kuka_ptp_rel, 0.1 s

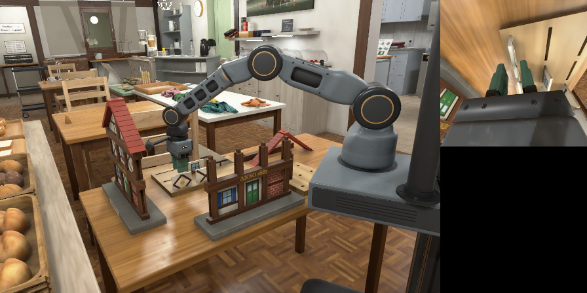R joints -12 62 63 0 55 -49, 638 119 97, 0 0 -100, 87 -49 0, 26. Torso joints 515. Base. Camera 25 930 521, 46 -82 -33, -88 -47 -4

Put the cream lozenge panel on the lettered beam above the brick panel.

PTP_REL {A1 0.09, A2 1.25, A3 -0.50, A4 0.00, A5 -0.73, A6 -0.09}
